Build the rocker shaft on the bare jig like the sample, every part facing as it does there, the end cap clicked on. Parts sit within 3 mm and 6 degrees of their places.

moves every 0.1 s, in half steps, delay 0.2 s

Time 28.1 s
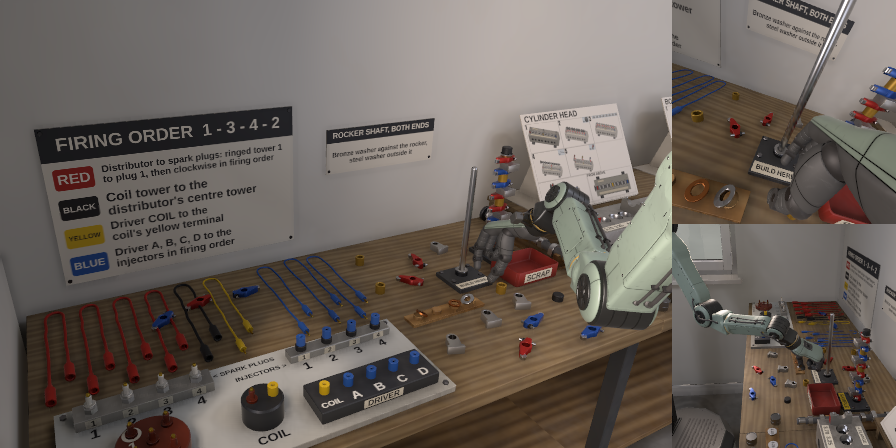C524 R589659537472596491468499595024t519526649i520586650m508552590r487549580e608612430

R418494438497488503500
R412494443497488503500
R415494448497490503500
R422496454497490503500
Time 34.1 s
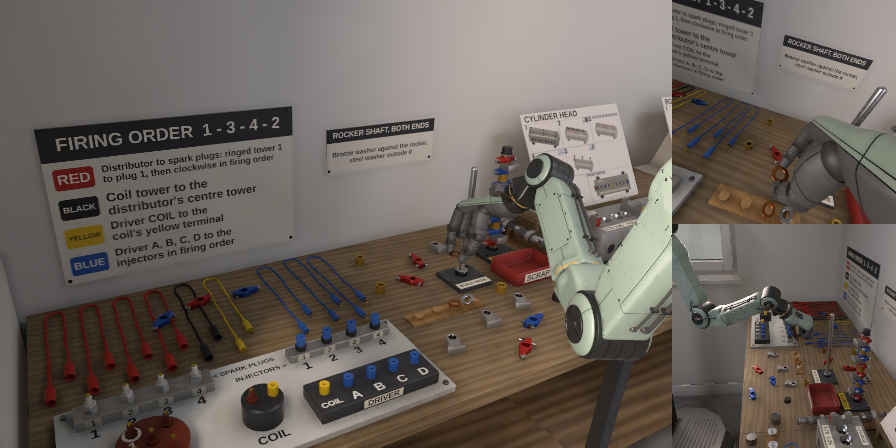C524 R573633524467594488465499594010t519536649i521578650m508553576r486551568e603615425

R561426547501510498500m500500501r500500501
R552424551501508498500t500506499m500500502
R544424557500508500500r500499501
R535426565500508500500m500500502r500500501
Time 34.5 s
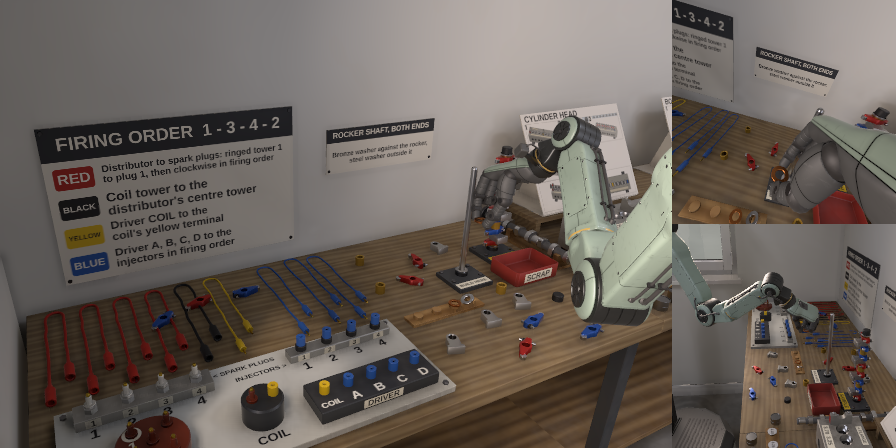C524 R586617535467594490471500596011t520536649i521578650m508554577r487551569e608607438

R523428571500508500500
R510432574501506498500i501493498
R499442568501504498500t500508498i501492498m500500499
R493458552502504501500t500509498i501491498r500500499
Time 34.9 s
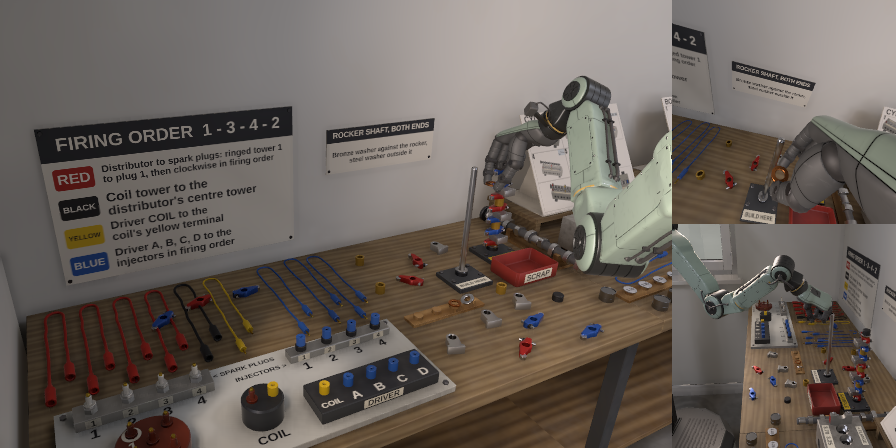C524 R591601550467594491476501597011t520536649i521578650m508554579r486551570e612593454

R492476535t501511497i501490497m500500498r500501498
R495490517t501512497i501489497
Rt501508498i501493498
Rt500505499i501495499
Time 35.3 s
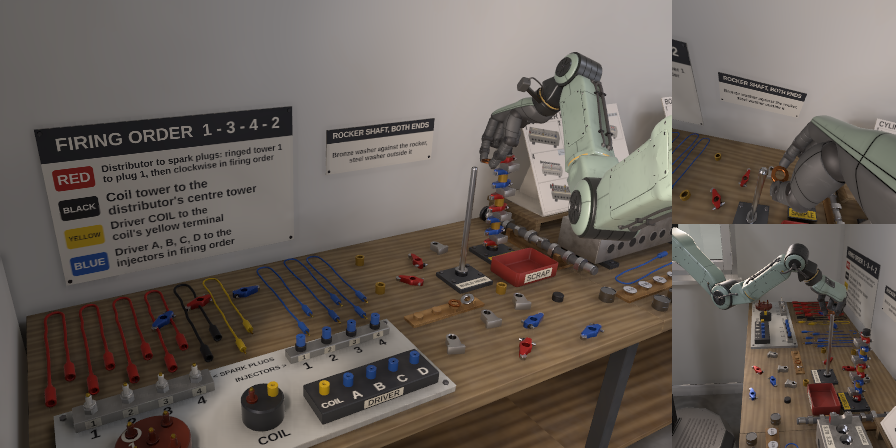C524 R590595559466594492478500597010t520536649i521578650m508554577r486552568e611585461

Rm500500501r500499501
Rr500499502
Rm500500502
hold
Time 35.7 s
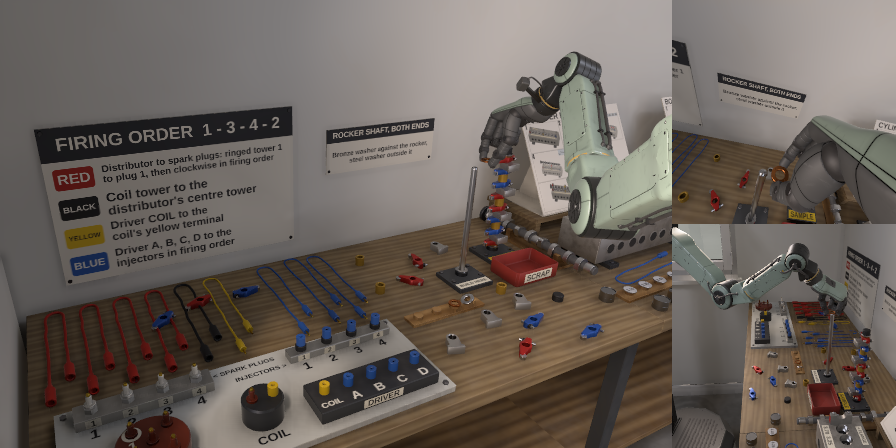C524 R590595559466594493478500598011t520536649i521578650m508554577r487551569e611585460

hold
R483500495
R467500492
R465500492
R473502494
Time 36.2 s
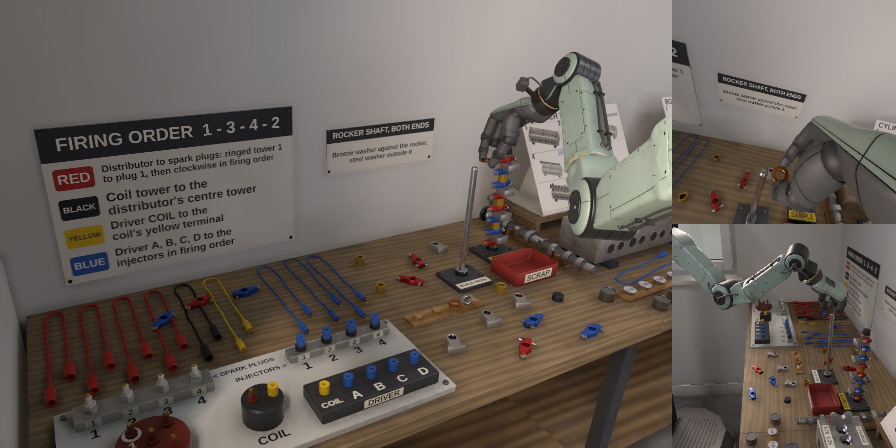C524 R588595558466594493478500598011t519536649i521578650m508553578r486551570e609586460

R487512496
R498522499
R500528500499500502500
R500530500
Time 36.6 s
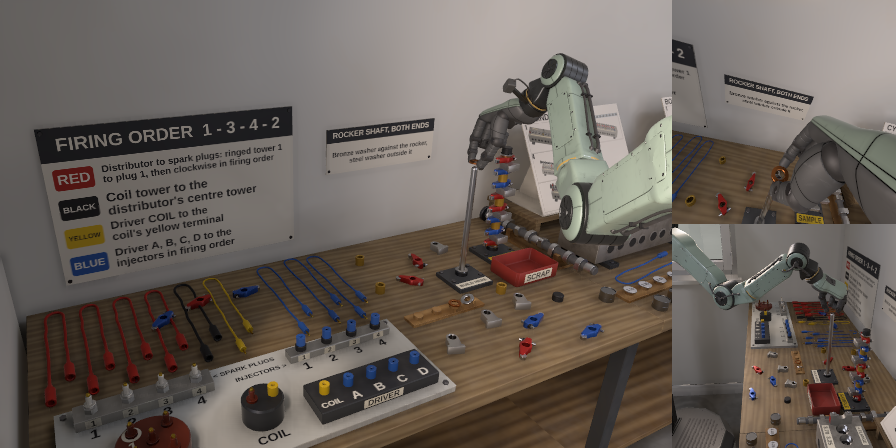C524 R583597557466594493478500598011t519536649i521578650m508553578r486551570e607588458

R500538500
R501552498
R500570500t500506499i500493499
R500588500t501508498i501492498m500500499
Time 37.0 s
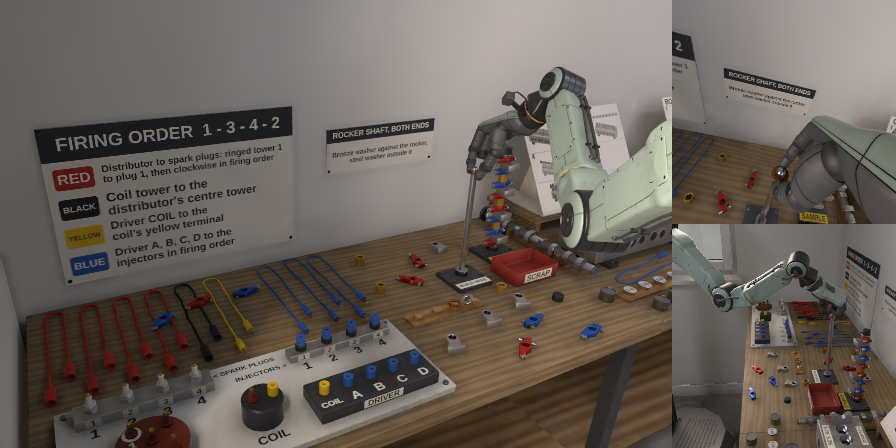C524 R583604557466594492478500598011t519536649i521578650m508553578r486551570e607591456

R501596498t501509498i501491498r500500499
R501600498t501510497i502489497m500500498r500501498
R500600500t501511497i502488497
R500600500t501512497i502487497
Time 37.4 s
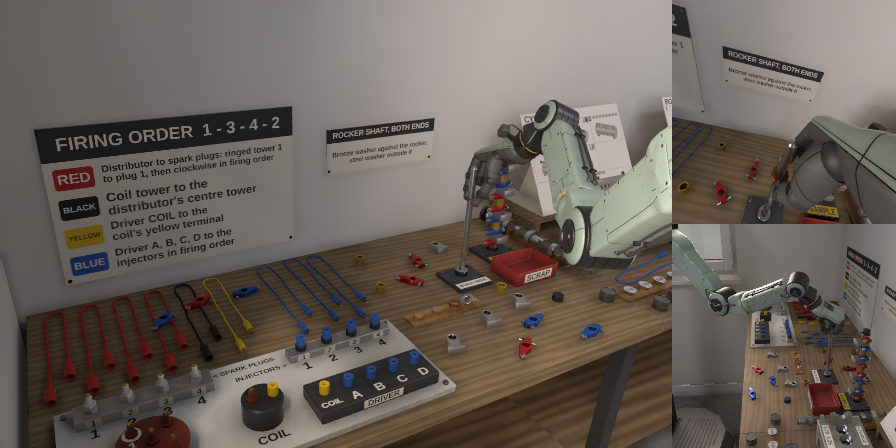C524 R583624557465593492478500598010t520536649i521578650m508553578r487551569e607597450

R500598500m500501499
R501598498
R501596498
R500590500t500509498i501490498
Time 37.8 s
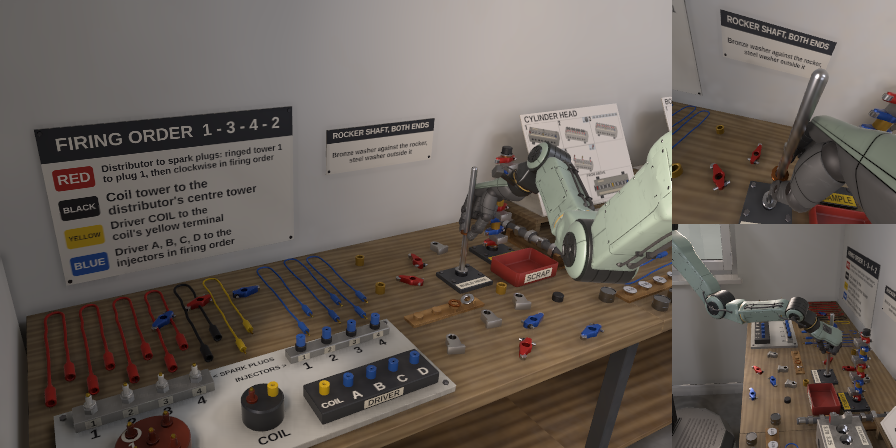C524 R583646557465593492478500597010t520537648i521578650m508554576r486552568e607599448

R500572500t500503499i500497499
R500548500t500499500i500500499
R500524500i500501500
Rt500499500
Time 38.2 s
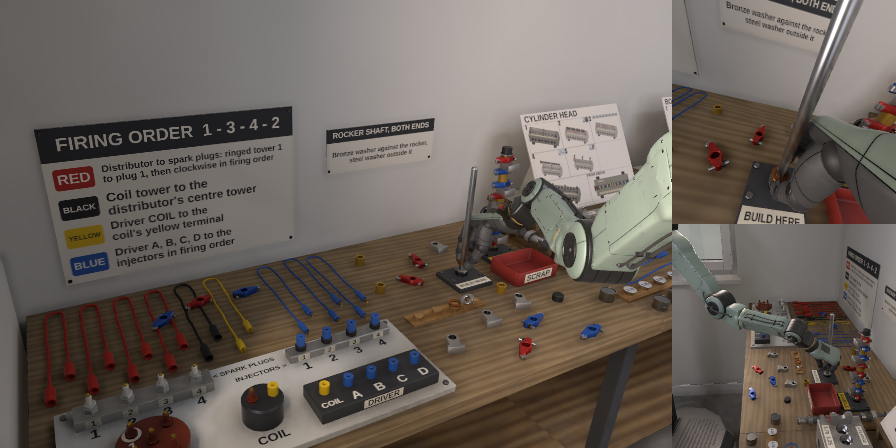C524 R583664557465593492478500597011t520537649i520579650m508554576r486552568e607598449

Rt500499500
Rt500497500i500502500
Rt500492500i499506499m500499504r500499503
Rt500492500i499508499m500499507r500499506
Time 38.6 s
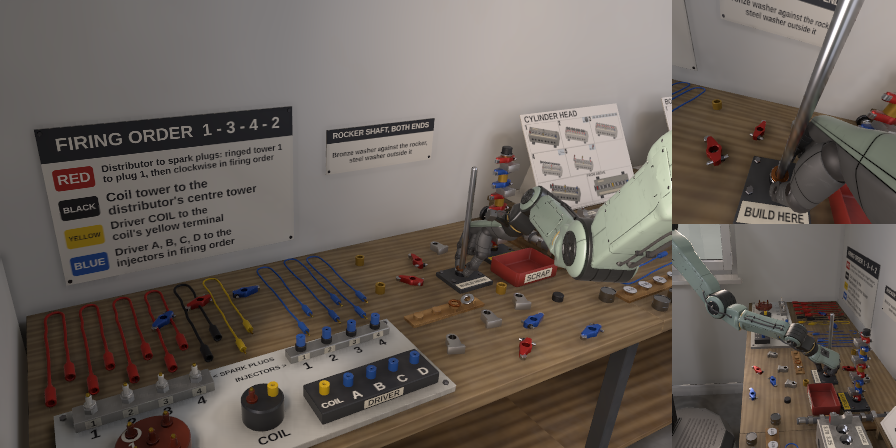C524 R583665557465594492478500598014t520535649i520581651m508554576r486552568e607598449

Rt500494500i499504500m500500507r500499506
Rm500500507r500499506
R500496500m500499506r500499505
R504480501r500498505
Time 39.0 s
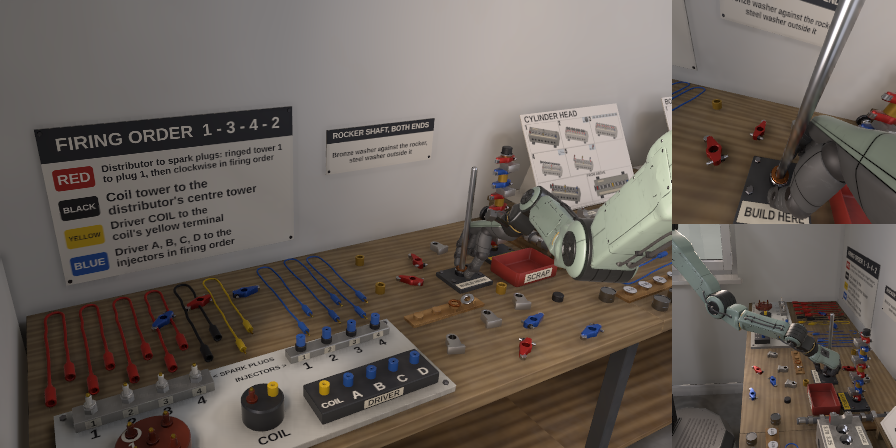C524 R583666557466594492478500598025t520527649i519588650m508554583r487551574e607598449

R512464503m500499504
R531464507r500499502
R549474510
R549482510
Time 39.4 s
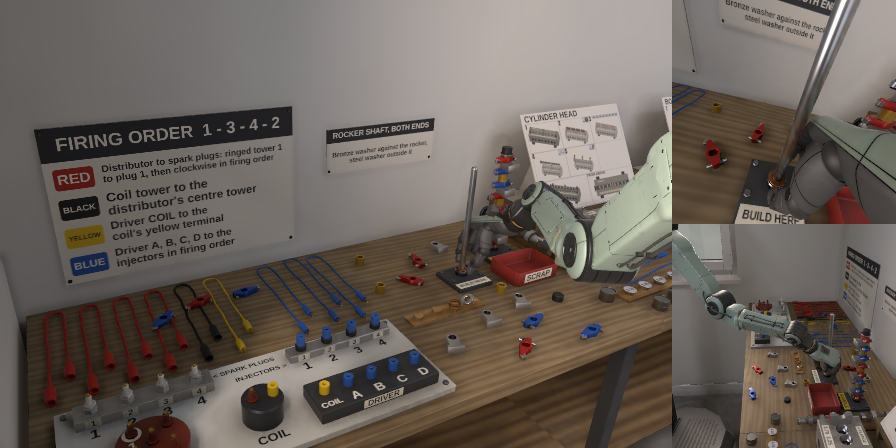C524 R585660558466594493478500598024t520526649i519587650m508552589r487548579e608598449

R539490509
R522494504
R506498500
hold
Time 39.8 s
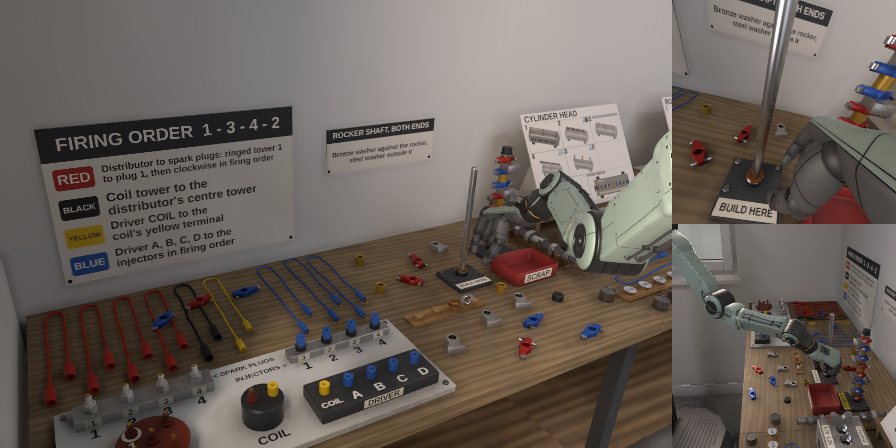C524 R595657560465593492478500598024t520526649i519587650m508552589r487548580e612595451

hold
hold
Rt500496501i500505501
Rt499484502i499518502
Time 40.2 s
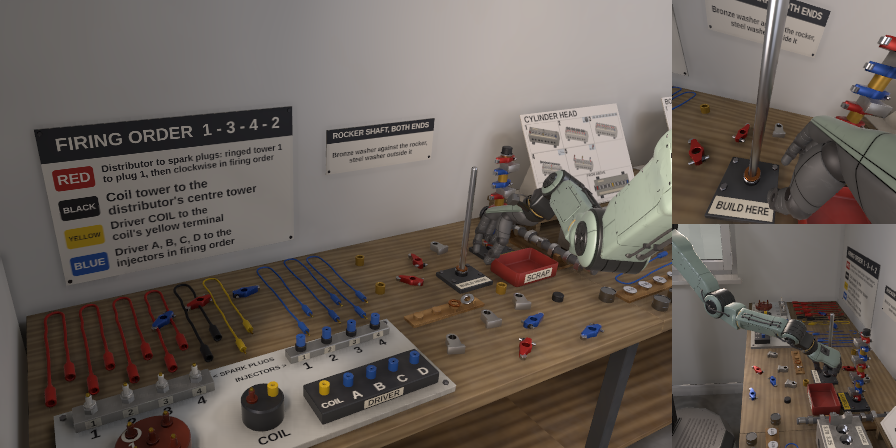C524 R595657560465594492478500598024t520526649i519587650m508552589r487548580e612595451

R500500500t500471501i500528500
Rt500467498i500527498
Rt501476497i501521496
hold
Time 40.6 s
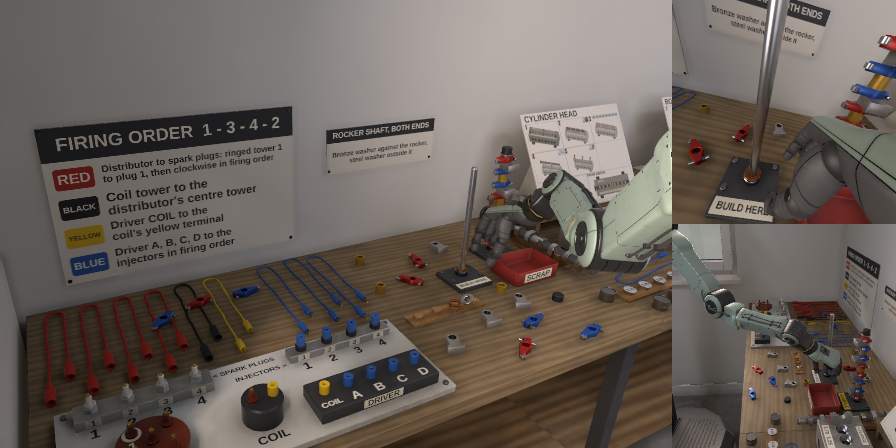C524 R595657560466594492478500598057t519505651i519610652m508552590r487548580e612595451

hold
hold
R503502474500496500500t500501501i500498501
R507504446501494498500t500504501i500494501
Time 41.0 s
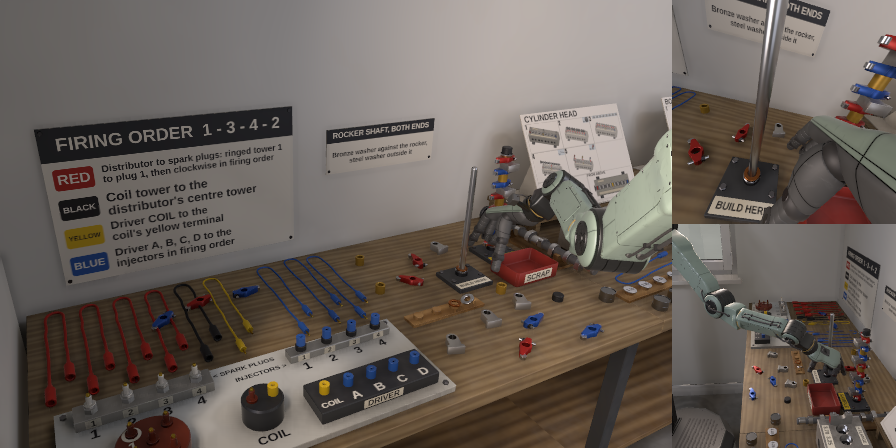C524 R595657560465594492478500598082t520487648i520624649m508552590r487548580e612595451

R512508424500490500500t500508501i500491501
R513506412500488500500t500510501i500490501
R515508406500488500500t500510500i500490500
R515510404498486499500i500490500
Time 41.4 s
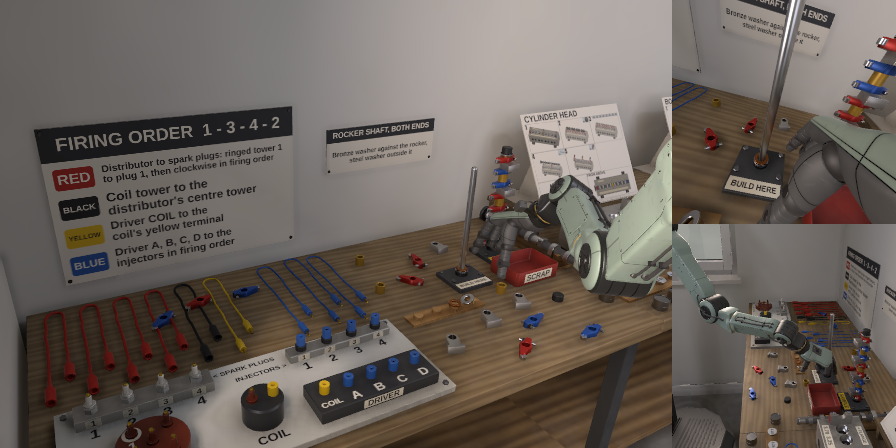C524 R597658547467594491473499596073t520492648i520616650m508552590r487548580e613606438

R514510402498486501500t500505498i500490499
R514508402498486501500t500503498i500490493
R516508403498486499500t499506500i500489488
R515508404498486499500t500508500i502490484
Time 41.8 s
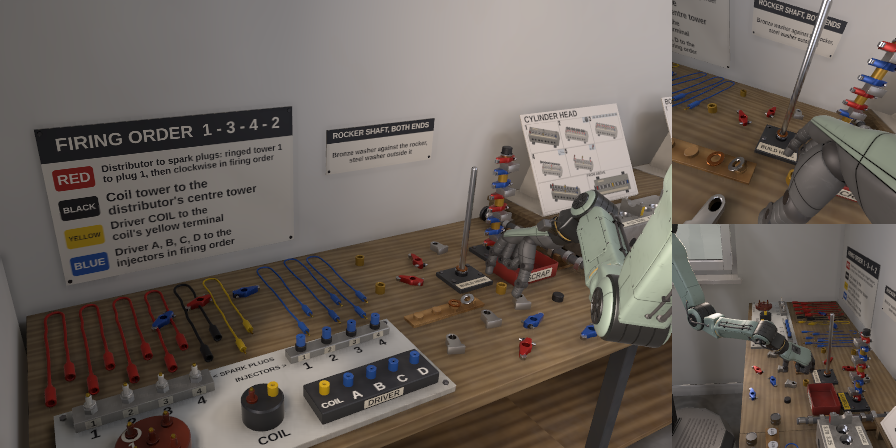C524 R600660526468594488464499593056t520502649i520603649m508552590r487548580e612616421

R514510404498486501500t500509495i502491487
R513510406498486501500t501511488i502491493
R513508412498488499500t502511482i501497497
R513506420498488499500t501510485i500497499
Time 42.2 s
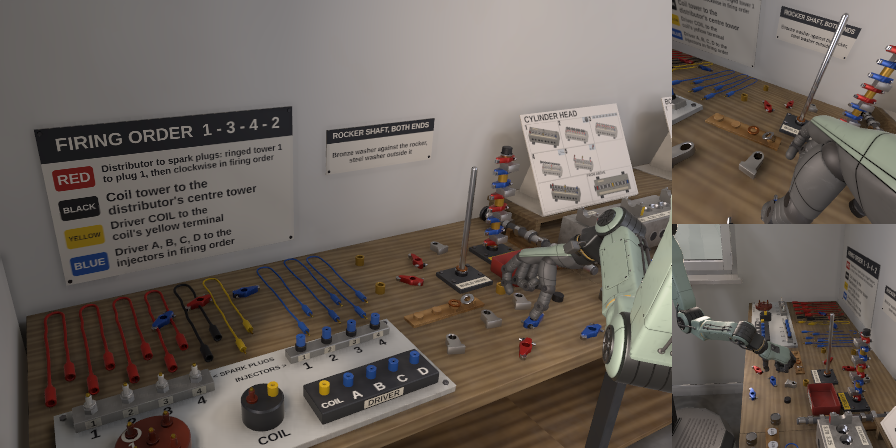C524 R604662505470594486455499589039t520512646i522589632m508552590r487548580e611622406

R509504440498490501500t501510491
R504504464498494501500t499499503i501497500
R503504482t500500504i501495499m500500497r500500498
Rt500498498i500500501m500501500r500500501
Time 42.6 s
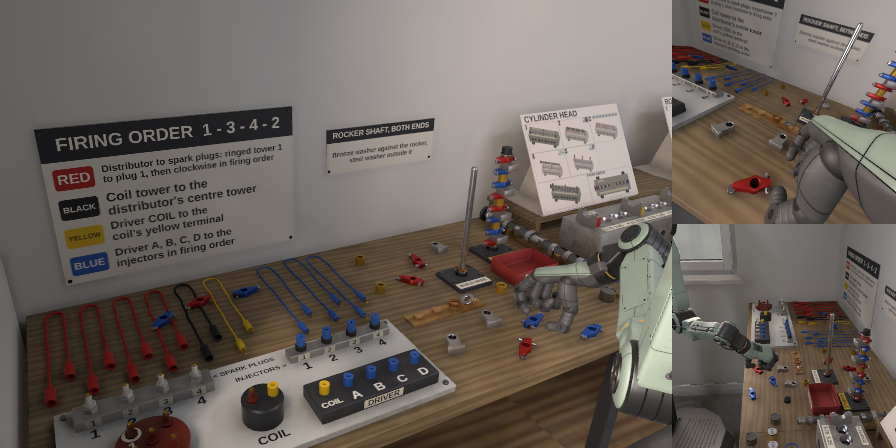C524 R606663490471594483449499586024t522526629i522585630m508552590r487548580e609624397

Rt501503495i500501500r500500501
Rr500500501
Rt501503499i500501500
Rt500501500i500499500
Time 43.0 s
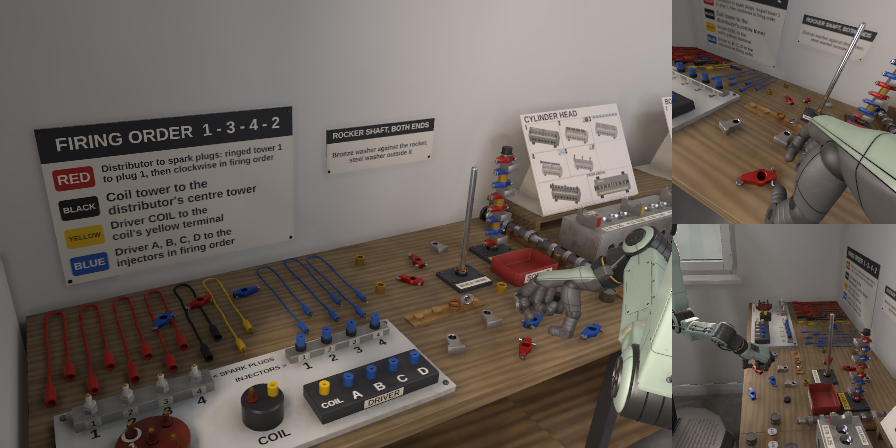C524 R607663488471594482448500586024t522525629i523584630m508553589r487548580e609624397

Rt500503500i500496499m500499497r500500497
Rt499500500i499500500m500499500r500500499
R498502499t500501500r500500501
R488514492r500500502
R475528484i500501500
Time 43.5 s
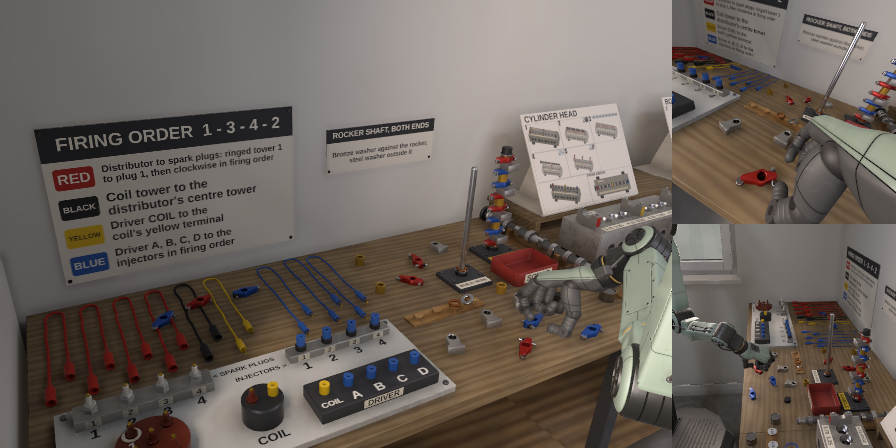C524 R607663488471594482448500585020t522528628i523582630m508552588r487548578e609624397

R472536481
R475538484t500501500i500498500
R481536488500502500500t500505500i501495500
R489528495
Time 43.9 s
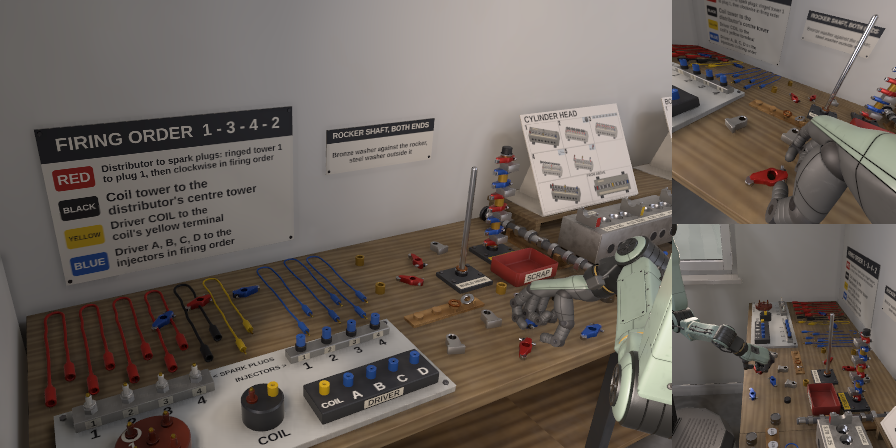C524 R602669485471594482448500585021t522528628i523584630m508552589r487548580e606625392

R495516496i501495500
Rt500502500i500495500
Ri500495500
Rt500502500i500495500
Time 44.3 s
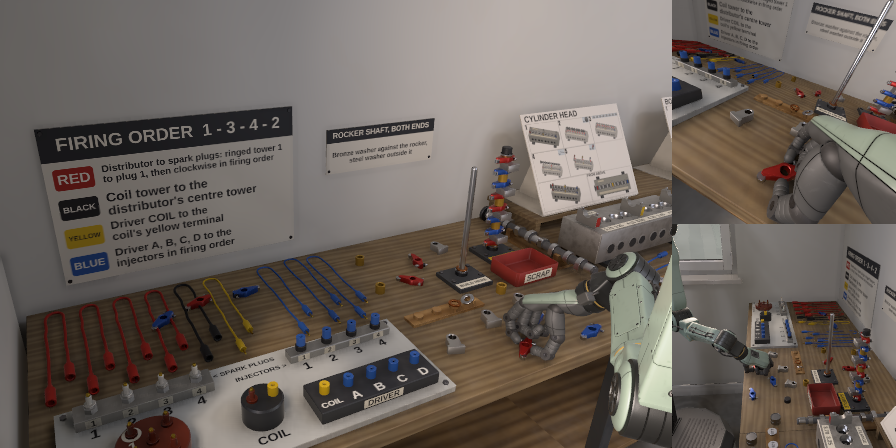C524 R600675484471594482449500586013t522533629i524578630m508552589r487548580e605625390

Rt500503500i501495500
Rt500499500i500499500
Rt500502499i500498499m500500499r500500499
Rt501505498i501496497m500500496r500500496
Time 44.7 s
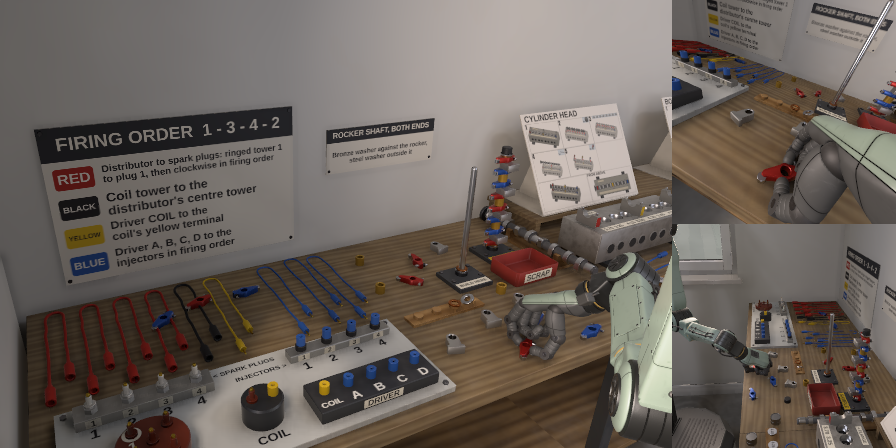C524 R600674484471594482449500586009t522535629i524573631m508552589r487548580e605625390

R500496500t501508497i501494497
R499474504i501494497m500500496r500500496
R497448510t500507498i501492497m500500496r500500497
R493428525m500500496r500500497
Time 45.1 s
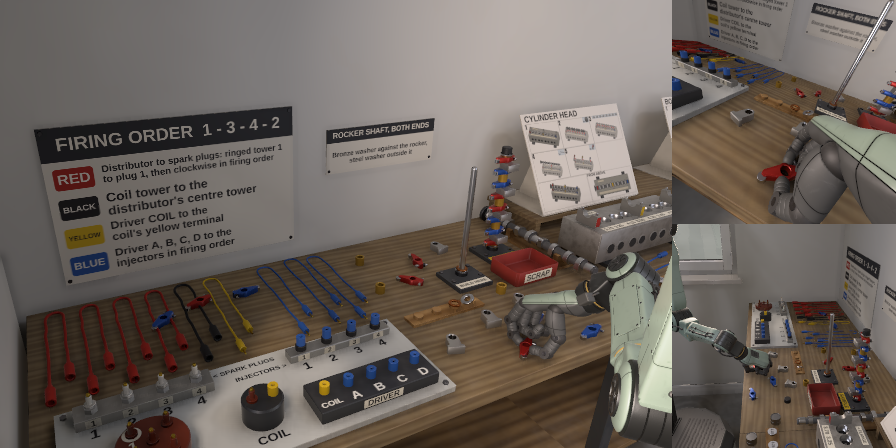C524 R599674484471594482449500586008t523536628i524573630m508552586r487548576e605625391

R486420540m500500496r500500497
R482418553t500507497m500500496r500501497
R483418560
R482418561m500500497r500501497
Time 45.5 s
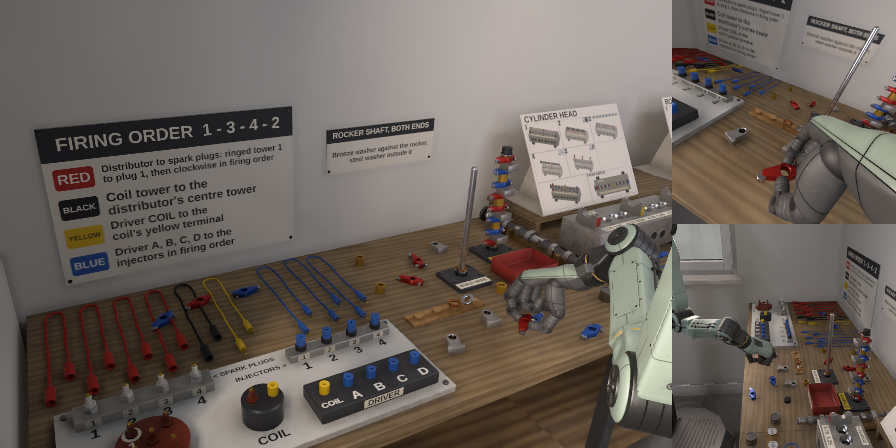C524 R597658491471594483449500586008t522536629i524573631m508552581r487548573e607623399

R480416563
R480416563502498501500m500501498r500501497
R480416561
R480418561
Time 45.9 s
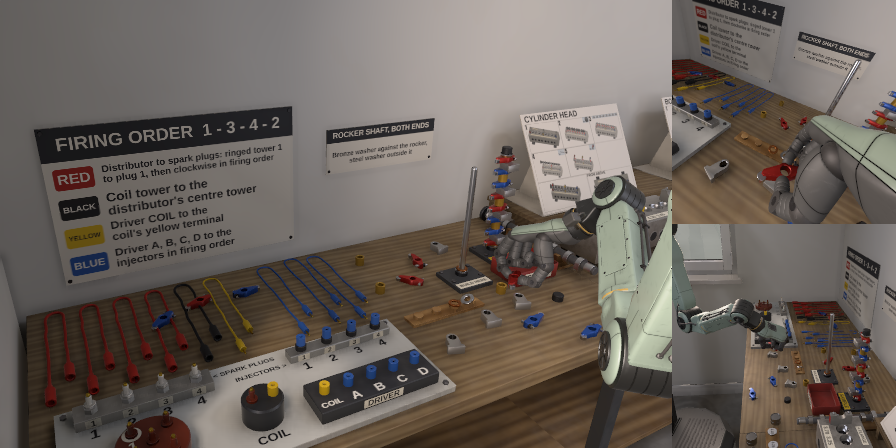C524 R593639504471594482448500586008t522536629i524573631m508552577r487550569e610618416

R480418563m500501499r500501499
R481418565
R480420567500502500500
R484426570500504500500
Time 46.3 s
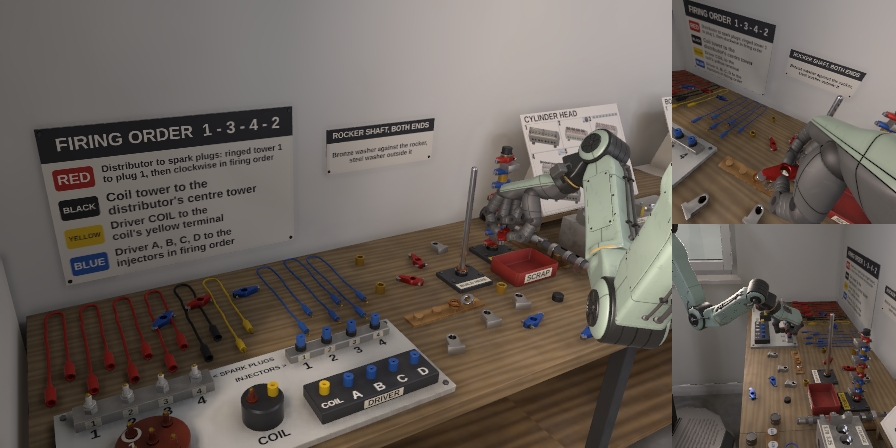C524 R589621518471594482448500585008t522536629i524573631m508554576r487551567e611609434

R484432577502506501500
R484440583502508501500
R485448587502510501500
R487460588502514501500
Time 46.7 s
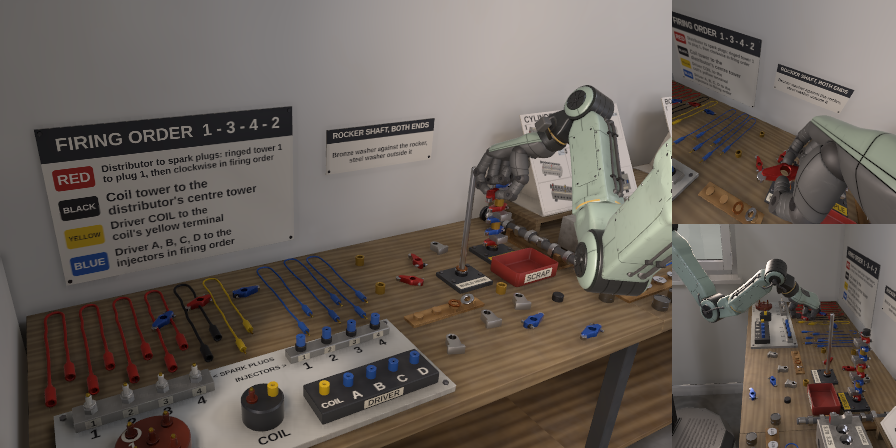C524 R585605535471594483451500587008t522536629i524573631m508554576r487551567e610596450

R492474583502516501500
R496486563502512501500
R498494541502508501500
R498498520
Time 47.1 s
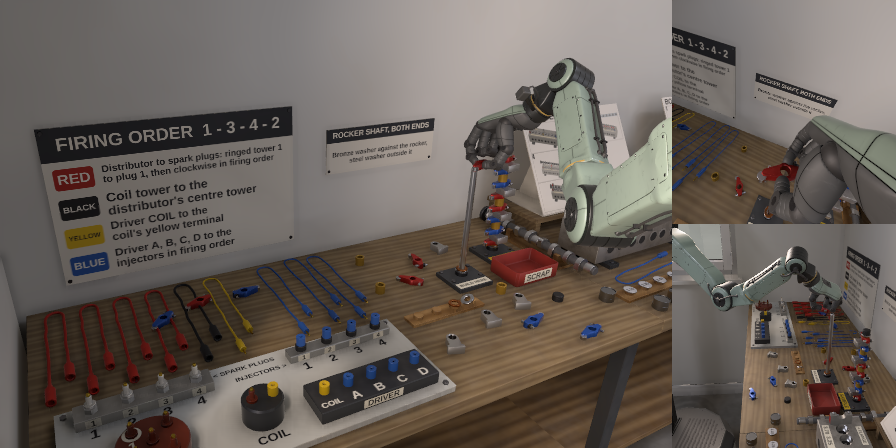C524 R582597553469594485459501591008t522536629i524573631m508554576r487551567e609584461

R500500506502502499500
hold
R501502498
hold
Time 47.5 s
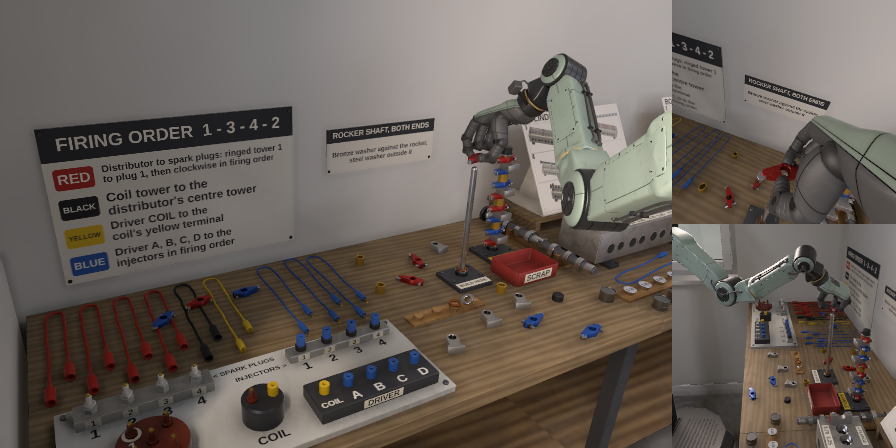C524 R582597558469594487461500592008t522536629i524573631m508554576r487551567e609582462

hold
hold
R500512500
R501526498
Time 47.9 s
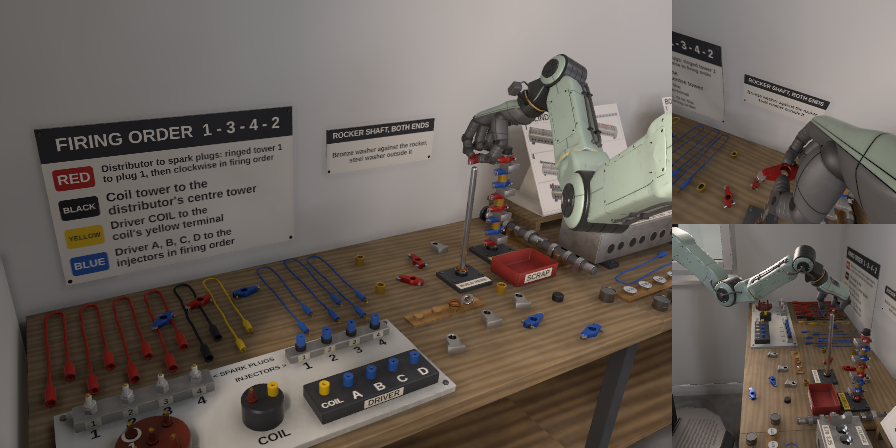C524 R582597557469594487461500592008t522536629i524573631m508554576r487551567e609583462

R501532498
R500532500
R501538498500504500500
R501552498500508500500
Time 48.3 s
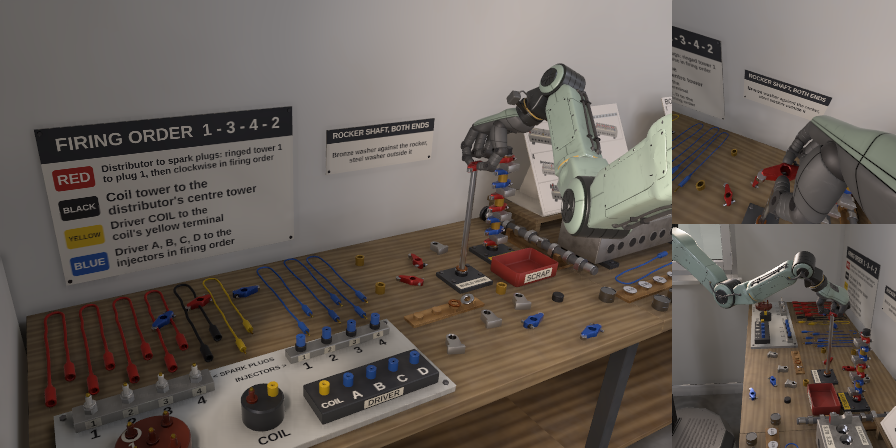C524 R582603557469594487461500592008t522536628i524573631m508554576r487551567e608585460

R501570498500512500500
R501588498500514500500
R501596498500516500500
R501598498500516500500
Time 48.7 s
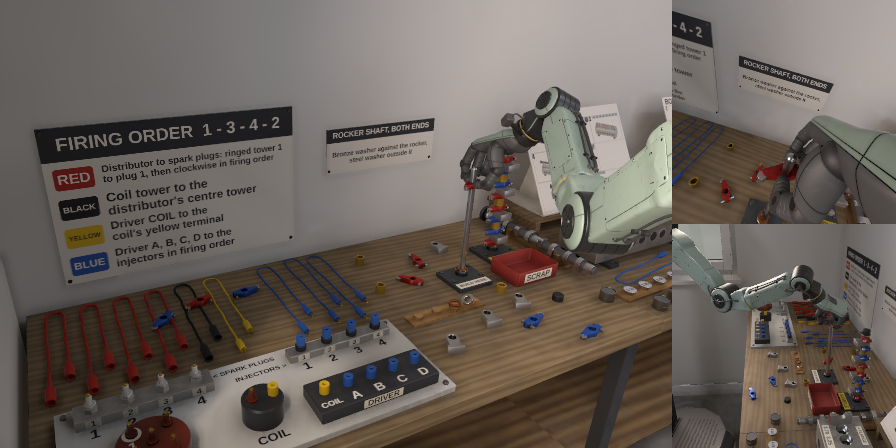C524 R582618557467594489469500595008t522536628i524574631m508554576r487551567e607592455

R499598498500516500500
R499598498502516501500
R501598498502516501500
R501596498501516498500
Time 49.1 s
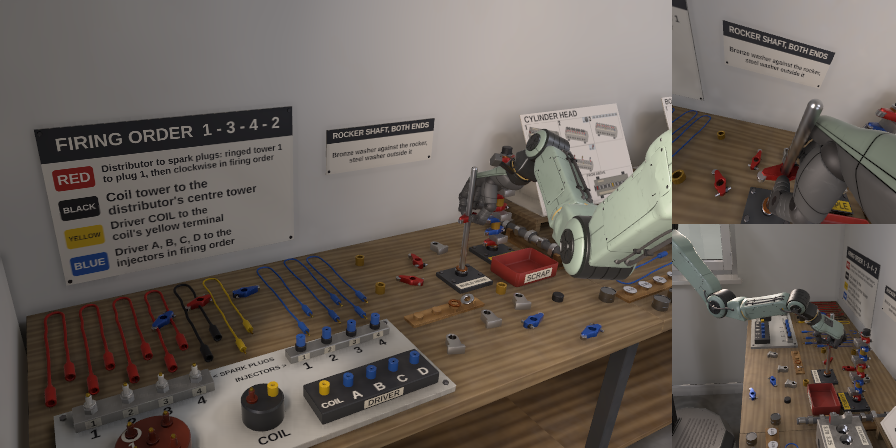C524 R582639557466594493480500598008t522536628i524574631m508554576r487551567e606599448

R499594498501516498500
R501590498500516500500t500504499i501493497
R501572498500512500500t500501499i500498499
R501548498502508499500t500499500i500501500
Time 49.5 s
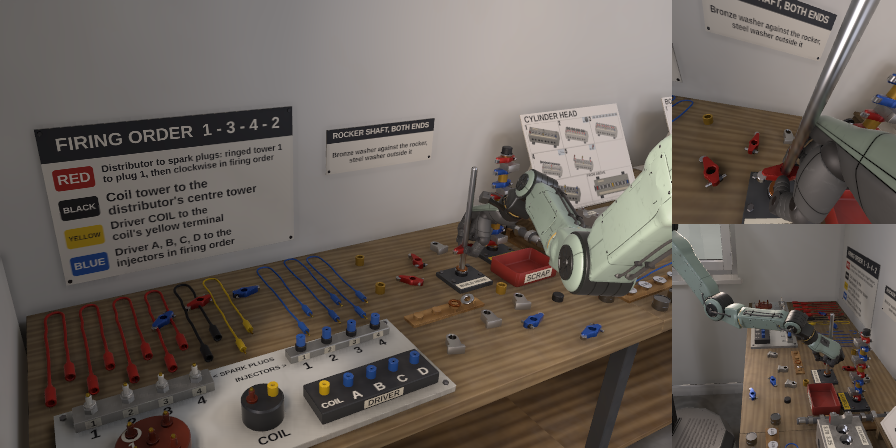C524 R582660557465594497492501600008t522536628i524574631m508554576r487551567e604603444

R501524498
Rt500499500i500501500
Rt500499500
Rt500496500i500503500
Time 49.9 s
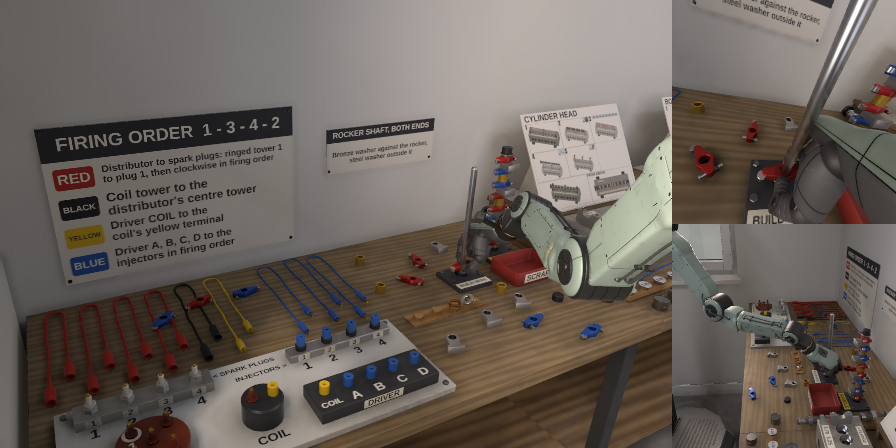C524 R582667557466594499495500600011t522535629i524575631m508554576r487551567e604603443

Rt500493501i499508499m500499504r500499504
Rt500493500i499510499m500499507r500497507
Rt500496500i499506499m500500507r500498509
Rt500499500m500500507r500499507
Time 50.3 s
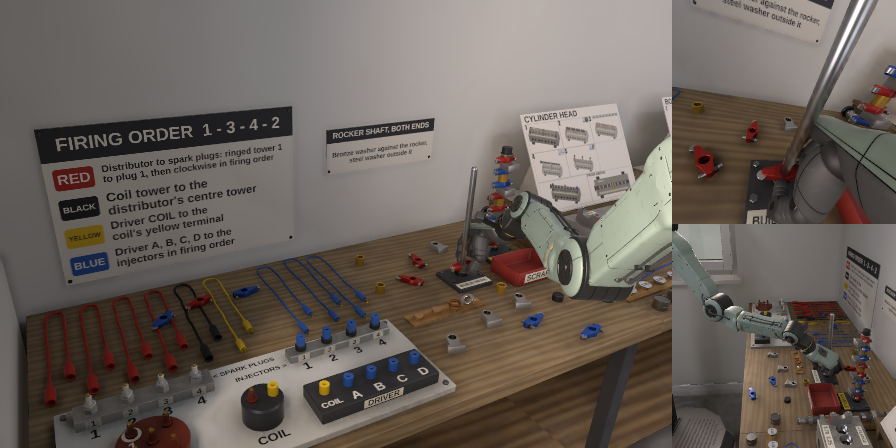C524 R582667557466594499495500600020t522529629i523583631m508553579r487550571e604604443

R500496500t500501500m500500507r500500505
R506478500r500500503
R515462500
R532464499m500500501r500500501
